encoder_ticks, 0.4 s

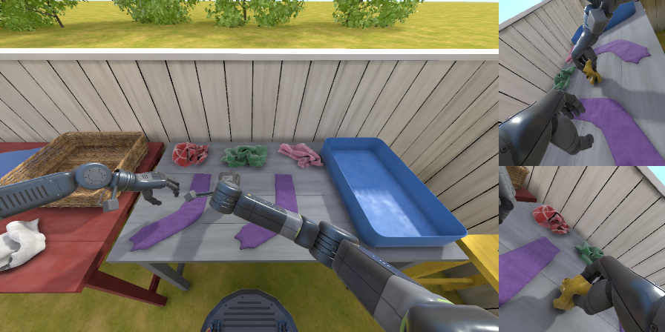R joints 45 2 -66 95 -4 -87 63, 487 91 852, 22 2 -97, 97 8 22, 13, tips 15 29 124, 21 58 126, 4 58 126, -12 51 122, -28 53 109. L joints 99 76 -117 108 112 -32 -40, 431 296 882, 6 -7 -100, -58 81 -9, 45, tips 15 -17 124, 21 -76 125, 4 -77 126, -12 -77 121, -28 -80 109. Torso joints 293. Base. Head 0 43. Camera 94 3 1386, 70 0 -71, 0 -100 0
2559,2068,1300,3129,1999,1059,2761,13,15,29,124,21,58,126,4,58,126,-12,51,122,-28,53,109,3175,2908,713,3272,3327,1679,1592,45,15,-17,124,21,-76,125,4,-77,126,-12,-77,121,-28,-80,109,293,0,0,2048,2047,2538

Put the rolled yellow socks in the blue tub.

2594,2109,1337,3217,2021,987,2741,0,15,32,124,21,56,125,4,57,125,-12,51,122,-27,53,109,3174,2908,713,3272,3327,1679,1592,45,15,-17,124,21,-76,125,4,-77,126,-12,-77,121,-28,-80,109,293,0,0,2048,2047,2538
